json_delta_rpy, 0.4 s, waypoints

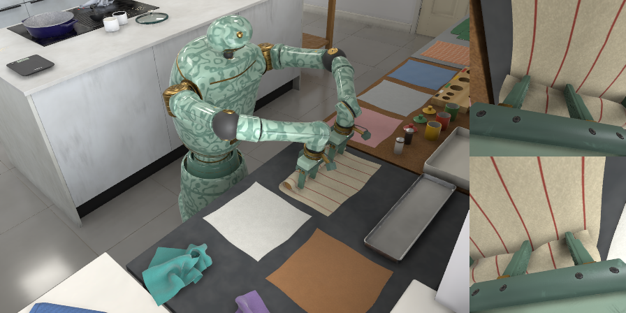R 611 -94 798, -14 -1 -99, 1 -100 1, 60. L 608 91 798, -14 0 -99, 1 -100 0, 60. Base. Camera 1232 -1026 1734, -58 55 -60, 72 69 -6

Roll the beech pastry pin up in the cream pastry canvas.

{"right": {"position": {"x": -18.9, "y": -0.2, "z": -0.1}, "rotation": {"roll": 0.0, "pitch": 0.2, "yaw": 0.0}}, "left": {"position": {"x": -18.7, "y": 0.3, "z": -0.2}, "rotation": {"roll": 0.0, "pitch": 0.2, "yaw": 0.0}}, "base": {"forward": 0.1, "left": 0.1, "turn_left": 0.0}}
